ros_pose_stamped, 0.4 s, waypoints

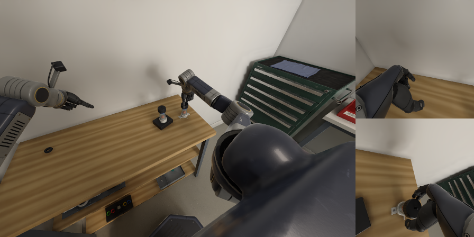R 561 -521 105, -12 16 -98, 58 -79 -20, 60, tips 15 9 125, 24 84 126, 7 84 126, -10 40 65, -22 39 59. L 700 -23 276, 16 -55 -82, -95 -32 3, 37, tips 15 -11 125, 15 -82 125, 7 -43 74, -10 -40 66, -21 -39 59. Base. Head -41 44. Camera 97 -56 605, 54 -47 -70, -65 -76 0
right_pose: {position: {x: 0.5605, y: -0.5207, z: 0.1046}, orientation: {x: -0.945, y: -0.312, z: 0.033, w: 0.094}}
right_gripper: {position: 0.0596}
right_thumb: {thumb_x: 0.0148, thumb_y: 0.0093, thumb_z: 0.1245}
right_index: {index_x: 0.0240, index_y: 0.0838, index_z: 0.1257}
right_middle: {middle_x: 0.0065, middle_y: 0.0839, middle_z: 0.1255}
right_ring: {ring_x: -0.0096, ring_y: 0.0401, ring_z: 0.0655}
right_little: {little_x: -0.0217, little_y: 0.0394, little_z: 0.0592}
left_pose: {position: {x: 0.7004, y: -0.0228, z: 0.2760}, orientation: {x: 0.778, y: -0.553, z: 0.235, w: 0.186}}
left_gripper: {position: 0.0367}
left_thumb: {thumb_x: 0.0149, thumb_y: -0.0108, thumb_z: 0.1247}
left_index: {index_x: 0.0148, index_y: -0.0819, index_z: 0.1253}
left_middle: {middle_x: 0.0067, middle_y: -0.0433, middle_z: 0.0740}
left_ring: {ring_x: -0.0096, ring_y: -0.0404, ring_z: 0.0656}
left_little: {little_x: -0.0214, little_y: -0.0391, little_z: 0.0592}
base: {forward: 0.0000, left: 0.0000, turn_left: 0.000}
head: {pan: -0.713, tilt: 0.767}

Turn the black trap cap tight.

right_pose: {position: {x: 0.5622, y: -0.5192, z: 0.1052}, orientation: {x: -0.740, y: -0.665, z: 0.065, w: 0.076}}
right_gripper: {position: 0.0593}
right_thumb: {thumb_x: 0.0149, thumb_y: 0.0090, thumb_z: 0.1246}
right_index: {index_x: 0.0240, index_y: 0.0836, index_z: 0.1257}
right_middle: {middle_x: 0.0066, middle_y: 0.0837, middle_z: 0.1255}
right_ring: {ring_x: -0.0096, ring_y: 0.0401, ring_z: 0.0656}
right_little: {little_x: -0.0216, little_y: 0.0394, little_z: 0.0593}
left_pose: {position: {x: 0.7002, y: -0.0229, z: 0.2761}, orientation: {x: 0.778, y: -0.553, z: 0.235, w: 0.186}}
left_gripper: {position: 0.0371}
left_thumb: {thumb_x: 0.0149, thumb_y: -0.0109, thumb_z: 0.1247}
left_index: {index_x: 0.0148, index_y: -0.0818, index_z: 0.1253}
left_middle: {middle_x: 0.0067, middle_y: -0.0433, middle_z: 0.0742}
left_ring: {ring_x: -0.0097, ring_y: -0.0410, ring_z: 0.0651}
left_little: {little_x: -0.0212, little_y: -0.0391, little_z: 0.0588}
